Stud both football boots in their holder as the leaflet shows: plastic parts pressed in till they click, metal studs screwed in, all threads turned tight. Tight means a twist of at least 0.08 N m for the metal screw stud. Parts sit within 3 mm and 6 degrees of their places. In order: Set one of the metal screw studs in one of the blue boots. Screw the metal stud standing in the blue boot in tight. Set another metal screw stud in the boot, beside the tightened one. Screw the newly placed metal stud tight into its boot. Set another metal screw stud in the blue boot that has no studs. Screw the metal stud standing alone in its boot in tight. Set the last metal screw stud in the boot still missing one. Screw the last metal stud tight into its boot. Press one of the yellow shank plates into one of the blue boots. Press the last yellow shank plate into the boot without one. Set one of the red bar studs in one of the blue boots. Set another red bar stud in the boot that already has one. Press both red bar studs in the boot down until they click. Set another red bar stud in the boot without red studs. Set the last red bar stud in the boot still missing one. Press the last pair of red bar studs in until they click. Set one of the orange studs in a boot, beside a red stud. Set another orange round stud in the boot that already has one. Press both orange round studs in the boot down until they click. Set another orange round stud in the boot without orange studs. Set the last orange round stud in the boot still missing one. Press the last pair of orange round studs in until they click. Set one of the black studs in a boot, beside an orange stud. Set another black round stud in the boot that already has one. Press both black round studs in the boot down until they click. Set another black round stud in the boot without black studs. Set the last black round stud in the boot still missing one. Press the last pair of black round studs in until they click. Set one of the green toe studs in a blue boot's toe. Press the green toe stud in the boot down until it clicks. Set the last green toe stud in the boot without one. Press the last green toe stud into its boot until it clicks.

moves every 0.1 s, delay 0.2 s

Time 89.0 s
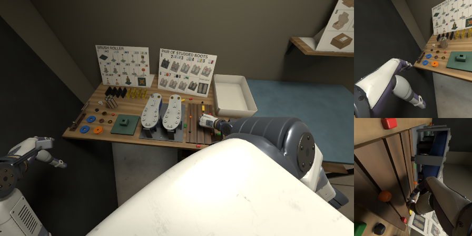C554 R543661359509564576401501511005t517532624i516560626m506544567r490542559l479541554e601606253 L389605286496598520568518429096t515512623i521394624m504394625r487393622l472396602e412626207 E460554

R500505500
R500504500
R500500500t500507499
Rt498504500
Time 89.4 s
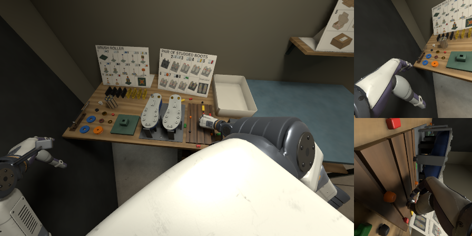C554 R544663359508564576401500511005t517532624i516560626m506544567r490542560l479541554e602605254 L389605286496598520568518429096t515512623i521394624m504394625r487393622l472396602e412626207 E460554

Rt499502500
Rt499501500i500498500
Rt500502500
hold
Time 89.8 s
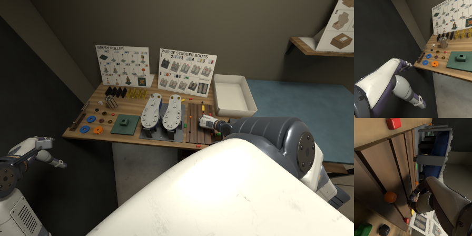C554 R544663359508564576401500511000t516537624i517554624m506544567r490542560l479541554e602605254 L389605286496598520568518429096t515512623i521394624m504394625r487393622l472396602e412626207 E460554

Rt500502499i500498499
hold
Rt499502501i500499501m500499507r500498506l500498506
Rt499501501
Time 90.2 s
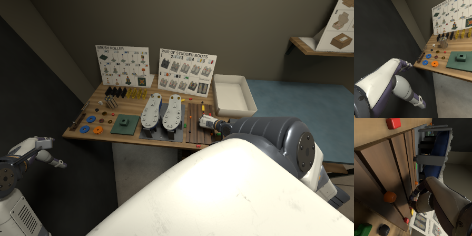C554 R544663359508564576401500511000t516539623i517553624m506544567r490542560l479541554e602605254 L389605286496598520568518429096t515512623i521394624m504394625r487393622l472396602e412626207 E460554

Rt499502501i500498501r500499505l500499504
Rt500503500
Rt501505498i501495498
Rt501510497i502490497m500500497r500500497l501500498
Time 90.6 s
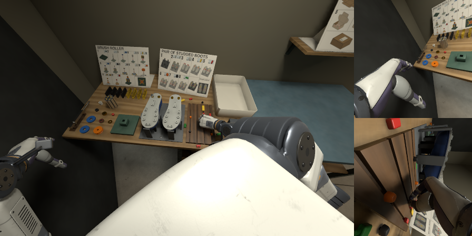C554 R544663359508564576401500511000t515539625i516552626m506543574r490540566l479539560e602605254 L389605286496598520568518429096t515512623i521394624m504394625r487393622l472396602e412626207 E460554

Rt501512496i502487496l501500497
Rt501512496m500500497r500500497
Rt501506498i501493498m500500497r500500497l501501497
Rt501504499i501497499m500500497r500500497
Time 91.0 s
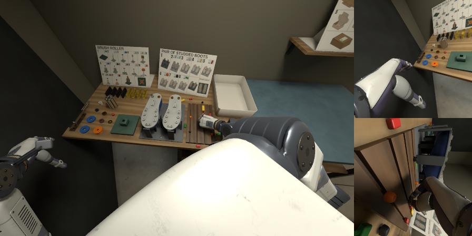C554 R544663359508564576401500511000t515541624i517551625m506543571r490540563l479539557e602605254 L389605286496598520568518429096t515512623i521394624m504394625r487393622l472396602e412626207 E460554

R500498500m500500497l500501498
R500488500498500500500r500501499
R500479500494500500500t500504498
R500476502483500501500
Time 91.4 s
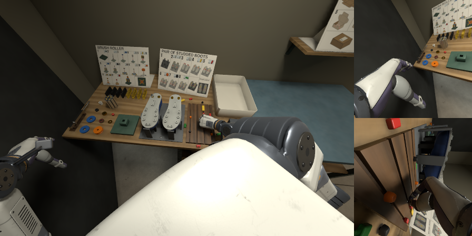C554 R544662359508564576401500511000t515540624i517551626m507543568r490540560l479540555e602605254 L389605286496598520568518429096t515512623i521394624m504394625r487393622l472396602e412626207 E460554

R500479504472500502500t500503498
R500482506466500503500m500500501
R501484506466500503500
R501487504473500503500
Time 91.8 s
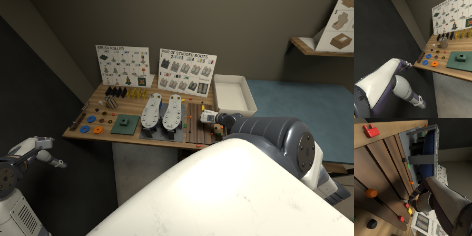C554 R544655360507578562401500511000t515540624i517551626m507543567r490541560l479540554e604604260 L389605286496598520568518429096t515512623i521394624m504394625r487393622l472396602e412626207 E460554

R500490502481500502500
R500494500490500501500i500497499
hold
hold
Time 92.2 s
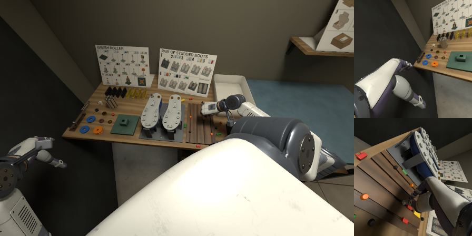C554 R544650359503596529401500511000t515540624i517551626m507543568r490541560l479540554e609597277 L389605286496598520568518429096t515512623i521394624m504394625r487393622l472396602e412626206 E460554

Ri501497499
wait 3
R500501500
hold
R500501500
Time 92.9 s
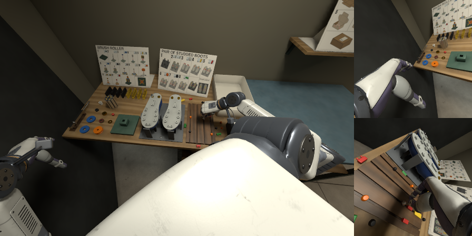C554 R544650359503597526401500511000t515540624i518551626m507543568r490541560l479540554e609597279 L389605286496598520568518429096t515512623i521394624m504394625r487393622l472396602e412626207 E460554

hold
hold
R500497503495496500500t500503499l500500501
R500495507488490500500t500498500i499503500m500500502r500500502l500500502
R499498514480484500500t500490501i498512501m500500504r500499503l500499504
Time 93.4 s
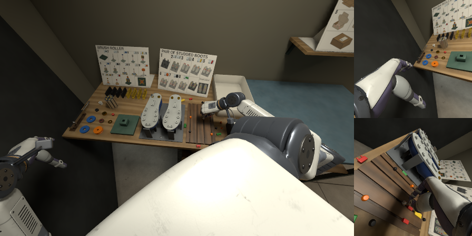C554 R544650359503597526401500511000t515540624i518551626m507543568r490541560l479540554e609597279 L389605286496598520568518429096t515512623i521394624m504394625r487393622l472396602e412626207 E460554

R498503518476480499500t500486500i498519501m500500505r500498503l500499504
R498505519476480498500t500488500i498514500m500500504r500499503
R498505516480483497500
R499506513482485496500t500498500
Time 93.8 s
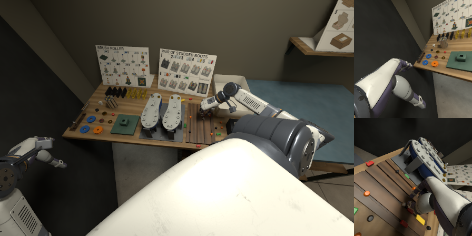C554 R543650363500600504400500491006t515532624i516562626m507543572r490540563l479539558e608591298 L389605286496598520568518429096t515512623i521394624m504394625r487393622l472396602e411626207 E460554

R499508509485487495500r500501501
R499508508487489496500r500501501
R498506505492493497500
hold
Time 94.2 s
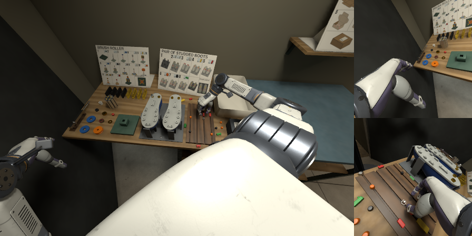C554 R543653367508597477405500468016t515525624i515569626m507543574r490540565l478539559e594590320 L389605286496598520568518429096t515512623i521394624m504394625r487393622l472396602e412626207 E460554

Rt500501500
hold
hold
R503502494506500502500
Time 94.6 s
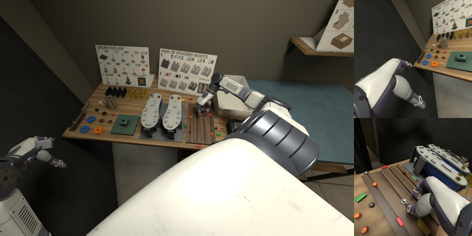C554 R543654368510596472407500464015t515526624i515569626m507543574r490540566l478539559e592591322 L389605286496598520568518429096t515512623i521394624m504394625r487393622l472396602e412626206 E460554

R505504489512500505500
R506505487517499507500
R504506489518499507500
R503512493514500506500
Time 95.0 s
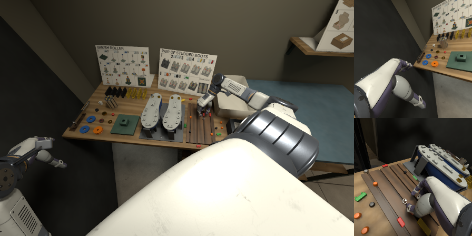C554 R544655366508598479407500464015t515526624i515569626m507543574r490540566l478539559e597589318 L389605286496598520568517429096t515512623i521394624m504394625r487393622l472396602e412626206 E460554

R502518497509500504500
R500519499
R500514500
R500508500
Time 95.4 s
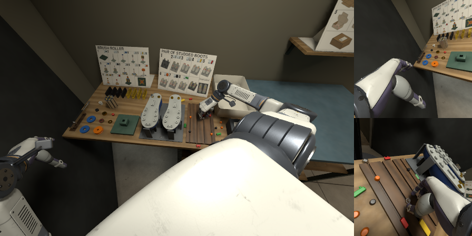C554 R545659364501600499407500464015t515526624i515569626m507543574r490540566l478539559e603589310 L389605286496598520568518429096t515512623i521394624m504394625r487393622l472396602e412626207 E460554

hold
hold
hold
R500501500t500503500i500495500
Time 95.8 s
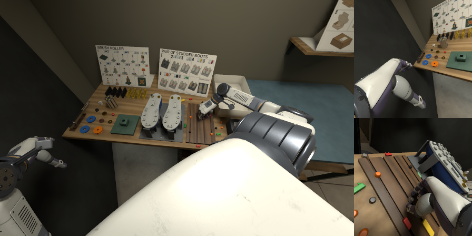C554 R545663364500600500407500464015t515526624i515568626m507543574r490540566l478539559e602591309 L389605286496598520568518429096t515512623i521394624m504394625r487393622l472396602e412626207 E460554

hold
Rt500503501
Rt500503501i501494500
Rt500503500
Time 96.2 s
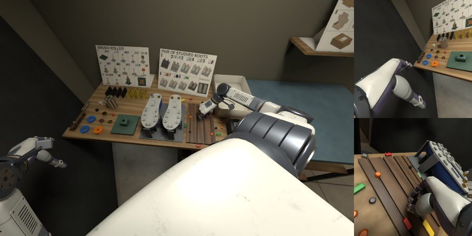C554 R544663364500600500407500464010t515529624i515565626m507543574r490540566l478539559e602591309 L389605286496598520568518429096t515512623i521394624m504394625r487393622l472396602e412626207 E460554

Rt500505500i501494500
Rt500505500i501493500
Rt500502500i501493500
Rt500502499i501495499
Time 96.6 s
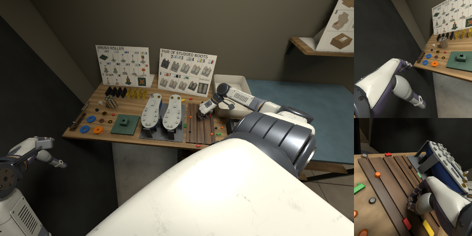C554 R544662364500600500407500464005t515532625i515562627m507543574r490540566l478539559e602591309 L389605286496598520568518429096t515512623i521394624m504394625r487393622l472396602e412626207 E460554

Rt500507498i501492497m500500499
Rt501512496i502488495m500500497r500500497l501500498
Rt502514496i502487495
Rt502513496m500500497r500500497l501501497
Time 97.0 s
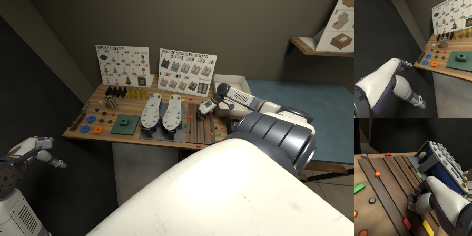C554 R544662364500600500407500464004t515533625i516559626m507543574r490540566l478539559e602591309 L389605286496598520568518429096t515512623i521394624m504394625r487393622l472396602e412626207 E460554

Ri502487496m500500497r500500497
Rt502512497m500500497l500500498
Rm500500497r500500497l500500498
hold
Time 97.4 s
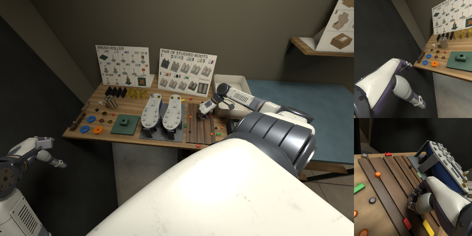C554 R544662364500600500407500464003t515533624i516559626m507544570r490540562l479540556e602591309 L389605286496598520568518429096t515512623i521394624m504394625r487393622l472396602e412626207 E460554

Rm500500497r500500497l500501498
R501498500
R501492500t502512496m500500497r500501498l500501498
R496484501
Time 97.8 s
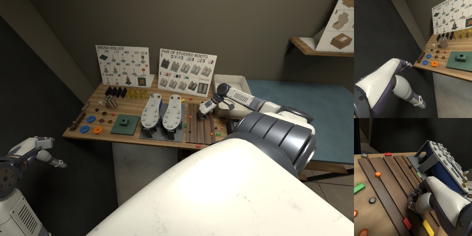C554 R544662364500600500407500464003t515533625i516559626m507544566r491540559l479541553e602591309 L389605286496598520568518429096t515512623i521394624m504394625r487393622l472396602e412626207 E460554

R489477504
R477472508m500501498r499501499l500501499
R464467513
R452464517
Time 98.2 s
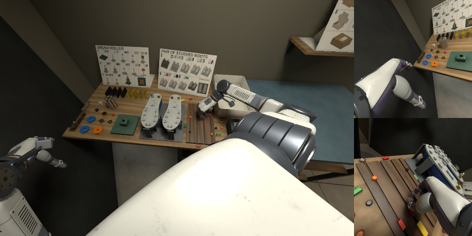C554 R542656365500600500407500464003t515533624i516559626m507544564r491541557l478541552e603589310 L389605286496598520568518429096t515512623i521394624m504394625r487393622l472396602e412626207 E460554

R446462520r500502499
R443463520
R441465521
R440468521
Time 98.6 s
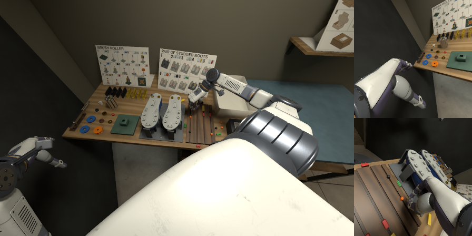C554 R524642372500600500407500464003t515533624i516559626m507545563r490543556l478542551e596588319 L389605286496598520568518429096t515512623i521394624m504394625r487393622l472396602e412626207 E460554

R439469522501500501500
R437472523
R436475523
R435484523
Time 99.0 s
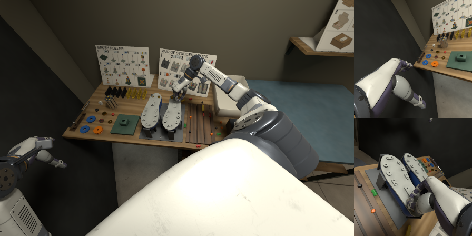C554 R500630380500600500407500463003t515533624i516559626m507545563r490543556l478542551e578592332 L389605286496598520568518429096t515512623i521394624m504394625r487393622l472396602e412626207 E460554

R436495523
R447509519
R466521512
R485524506
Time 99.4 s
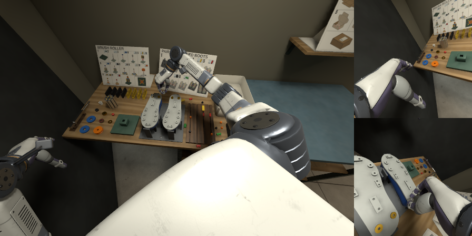C554 R475625389500600500407500463003t515533624i516559626m507545563r490543556l478542551e553593342 L389605286496598520568518429096t515512623i521394624m504394625r487393622l472396602e412626207 E460554

R497515502
hold
hold
hold
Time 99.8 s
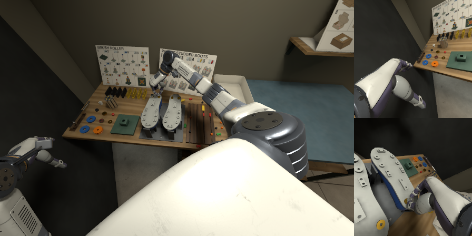C554 R469631392500600500407500463003t515533624i516559626m507545563r490543556l478542551e542593343 L389605286496598520568518429096t515512623i521394624m504394625r487393622l472396602e412626207 E460554

hold
R500502500499499501500
R500504500
R499505500
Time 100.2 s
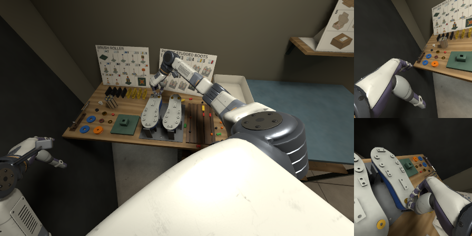C554 R469631392500600500407500463003t515533624i516559626m507545563r490543556l478542551e543593343 L389605286496598520568518429096t515512623i521394624m504394625r487393622l472396602e412626207 E460554

R499505500
R500504499
hold
R500500500t503512497
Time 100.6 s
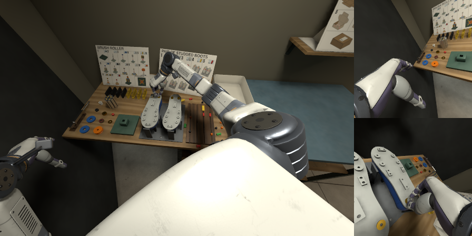C554 R469633392499600499407499463003t515533624i516559626m507545563r490543556l478542551e542594343 L389605286496598520568518429096t515512623i521394624m504394625r487393622l472396602e412626207 E460554

R499500500
R499500501
R500501502
R501500501
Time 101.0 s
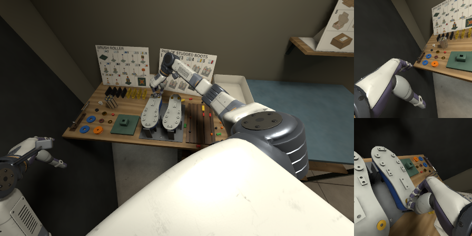C554 R469634392499600499407499463004t516533625i516558626m507545563r490543556l478542551e542594343 L389605286496598520568518429096t515512623i521394624m504394625r487393622l472396602e412626207 E460554

hold
R501501499
hold
hold
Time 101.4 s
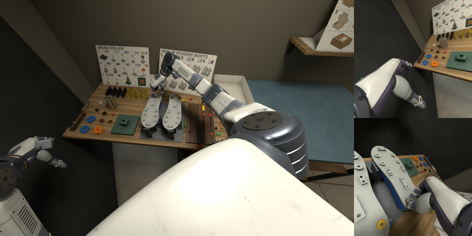C554 R469634392499600499407499463004t516533625i516559626m507545563r490543556l478542551e542594343 L389605286496598520568518429096t515512623i521394624m504394625r487393622l472396602e412626207 E460554

R499501500499500500500
hold
hold
R500501499
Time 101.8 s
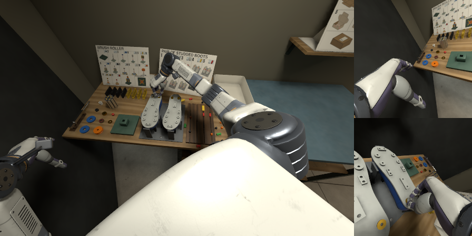C554 R469634392499600499407499463004t516533625i516558626m507545563r490543556l478542551e542594343 L389605286496598520568518429096t515512623i521394624m504394625r487393622l472396602e412626207 E460554

hold
hold
R500498500
R500496500
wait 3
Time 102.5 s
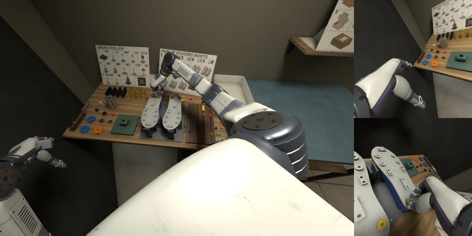C554 R469634392499600499407499463004t516533625i516558626m507545563r490543556l478542551e542594343 L389605286496598520568518429096t515512623i521394624m504394625r487393622l472396602e412626207 E460554

R500499500
hold
R500500500
R500502500
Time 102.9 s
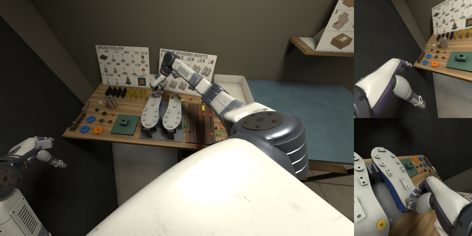C554 R469633392499600499407499463004t516533625i516559626m507545563r490543556l478542551e542594343 L389605286496598520568518429096t515512623i521394624m504394625r487393622l472396602e412626207 E460554

hold
R500502500
hold
hold
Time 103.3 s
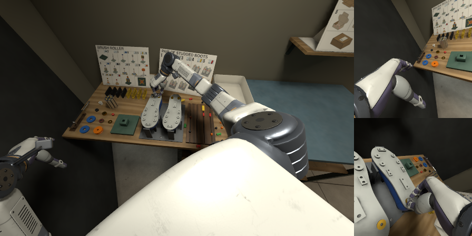C554 R469634392499600499407499463004t516533625i516558626m507545563r490543556l478542551e542594343 L389605286496598520568518429096t515512623i521394624m504394625r487393622l472396602e412626207 E460554

hold
hold
R499500499500522500500
R499500499500543499500t502513496
R501501499500555500500
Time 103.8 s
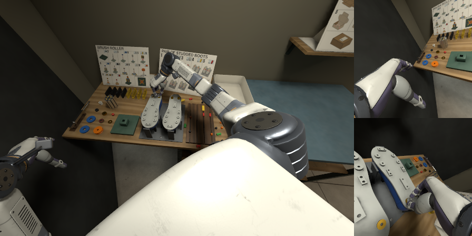C554 R469634392499600499405499470004t516533625i516558626m507545563r490543556l478542551e544595342 L389605286496598520568518429096t515512623i521394624m504394625r487393622l472396602e412626206 E460554

R500501499500556500500
R499501499499556500500
R498501500499556500500
R498501500500556500500
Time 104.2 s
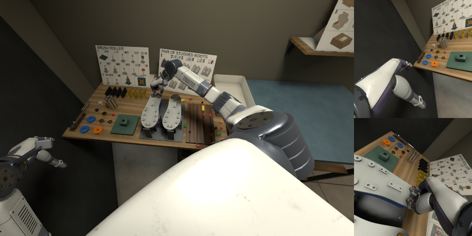C554 R469634392500600499406500534003t514533625i516558626m507545562r490543556l478542551e554600337 L389605286496598520568518429096t515512623i521394624m504394625r487393622l472396602e411626207 E460554

R498501499500557500500
R498502499500558499500
R498502500500559499500
R498502500500559499500
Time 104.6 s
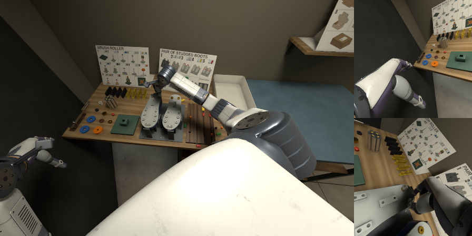C554 R469634392498600498454501589003t514533625i516559626m507545562r490543556l478542551e552606332 L389605286496598520568518429096t515512623i521394624m504394625r487393622l472396602e411626207 E460554

R498502500499559499500t505513496
R498502500499559498500
R498502499499559498500
R498502499500551498500
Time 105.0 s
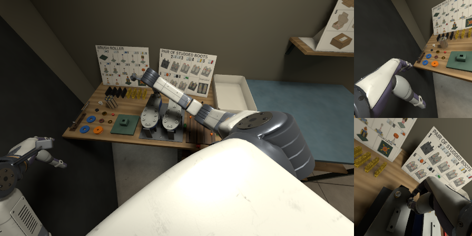C554 R469634392497600499530502595003t514533625i516559626m507545562r490543556l478542551e534611329 L389605286496598520568518429096t515512623i521394624m504394625r487393622l472396602e411626207 E460554

R498501500500542499500e441492483
R499501501499536499500e437493473
R499502498499529499500e444490475
R499503498499517498500
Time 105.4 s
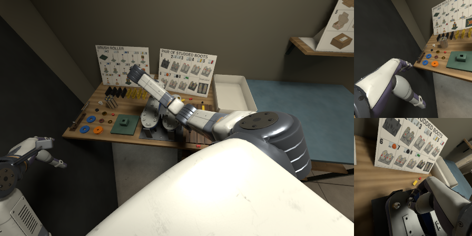C554 R468634392497600499585503553004t515533625i516558626m507545562r490543556l478542551e505608323 L389605286496598520568518429096t515512623i521394624m504394625r487393622l472396602e412626207 E460554

hold
hold
hold
R499501499t501511497i501489497
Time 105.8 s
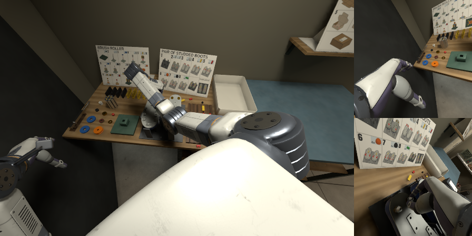C554 R468635392498600499592502539003t517533624i516559626m507545562r490543556l478542551e498605321 L389605286496598520568518429096t515512623i521394624m504394625r487393622l472396602e412626207 E460554

Rt500505499i500495499
R500500499t500499500i500501500
R500500500500497500500t500497500i500502500
R500500500500480500500t500495500i500504500
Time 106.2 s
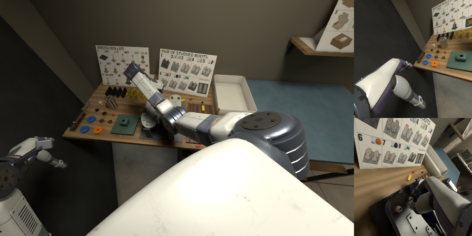C554 R468634392499600499592502539004t517533625i515560627m507545562r490543556l478542551e498605321 L389605286496598520568518429096t515512623i521394624m504394625r487393622l472396602e412626206 E460554

R500500500500461500500t499494500i500507499m500499504r500498504l501498502
R501501500500449500500t499497500i500505499r500499503l500499503
R500500500500446500500t498500500i499502499m500499508r500498507l501498505
R500500501501445500500m500500505r500499504l500499504
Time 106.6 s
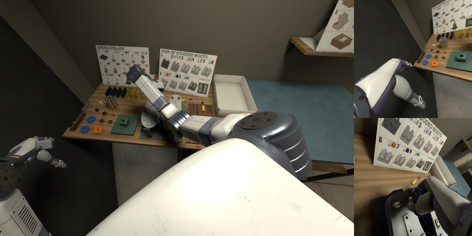C554 R468634392499600498574502568012t517528625i516565626m507544565r490542558l479541552e503610319 L389605286496598520568518429096t515512623i521394624m504394625r487393622l472396602e412626206 E460554

R499500500501445500500r500500504e551515503
R500501500500446500500i500499500m499500502r500500502l500500502
R500501500500446501500m499500502r500500502
R500500501499446501500i500499500m500500502r500500502l500500502
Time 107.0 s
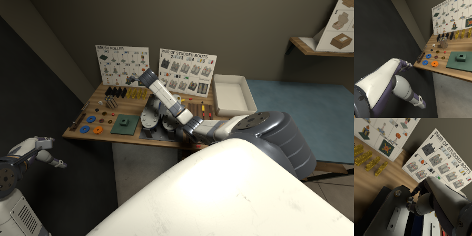C554 R468634392501600499509501600012t515528625i515566626m507544570r490541563l478540557e520619317 L389605286496598520568518429096t515512623i521394624m504394625r487393622l472396602e412626207 E460554

R500499501500446501500m500500502r500500502e544487520
R500500501499446501500m500500502r500499501
R501500501499446502500r500499501l501499501
R500500501499445502500
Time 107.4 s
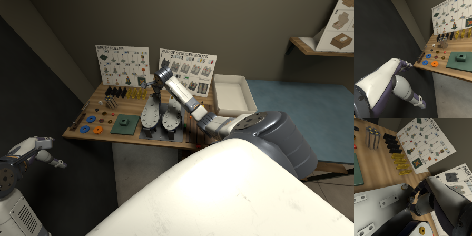C554 R468635392503600500434502575011t515528625i515566626m506543573r490541566l478540559e541616325 L389605286496598520568518429096t515512623i521394624m504394625r487393622l472396602e412626207 E460554

R500499502499446502500
R500499502499446501500
R500499501499446501500
R500500501498446501500
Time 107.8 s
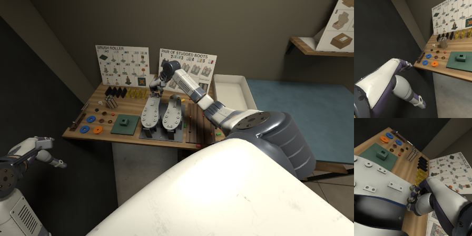C554 R468635392502600501402502520011t515528625i515566626m506543574r490540566l479539560e545609331 L389605286496598520568518429096t515512623i521394624m504394625r487393622l472396602e412626207 E460554

R499499501498449501500
R499498501499466501500
hold
R501500499500497500500
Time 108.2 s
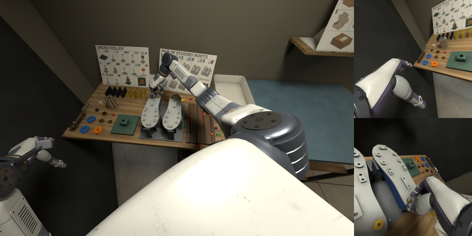C554 R468635392500600500414500449011t515528625i515566626m506543574r490540566l479539560e532595342 L389605286496598520568518429096t515512623i521394624m504394625r487393622l472396602e412626206 E460554

hold
hold
Rt500506500i500494500
R500501501
